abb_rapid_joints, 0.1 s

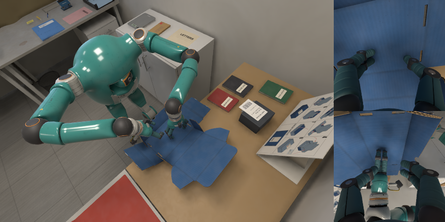R joints 131 68 -97 100 -50 56 45, 518 -60 933, -3 51 -86, -100 -6 0, 50, tips 0 -34 145, 12 33 147, -12 32 147. L joints 110 41 -73 83 -92 89 147, 552 36 820, 1 -1 -100, 16 99 -1, 64, tips 0 41 146, 12 -39 147, -12 -41 147. Torso joints 371. Base. Camera 909 -209 1678, -48 28 -83, 67 73 -14
T_ROB_R: MoveAbsJ [130.8,67.6,-97.2,100.1,-50.3,56.0,44.7], vmax, fine, tool0;
T_ROB_R: g_MoveTo 49.5;
T_ROB_R: Set_thumb [0.0,-34.1,145.5];
T_ROB_R: Set_index [11.5,32.6,146.6];
T_ROB_R: Set_middle [-11.5,32.5,146.6];
T_ROB_L: MoveAbsJ [109.6,40.5,-72.8,83.4,-92.1,88.8,147.3], vmax, fine, tool0;
T_ROB_L: g_MoveTo 64.0;
T_ROB_L: Set_thumb [0.0,40.8,145.8];
T_ROB_L: Set_index [11.5,-39.1,146.8];
T_ROB_L: Set_middle [-11.5,-41.5,147.0];
Set_torso [370.7];
Set_base [0.0,0.0,0.0];

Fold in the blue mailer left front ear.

T_ROB_R: MoveAbsJ [131.0,67.5,-97.3,99.8,-50.5,56.0,45.1], vmax, fine, tool0;
T_ROB_R: g_MoveTo 49.9;
T_ROB_R: Set_thumb [0.0,-34.4,145.4];
T_ROB_R: Set_index [11.5,32.8,146.5];
T_ROB_R: Set_middle [-11.5,32.6,146.6];
T_ROB_L: MoveAbsJ [108.8,40.2,-73.5,83.1,-92.7,88.2,146.7], vmax, fine, tool0;
T_ROB_L: g_MoveTo 49.5;
T_ROB_L: Set_thumb [0.0,37.3,146.4];
T_ROB_L: Set_index [11.5,-33.1,147.5];
T_ROB_L: Set_middle [-11.5,-41.9,147.3];
Set_base [0.0,-0.2,0.0];
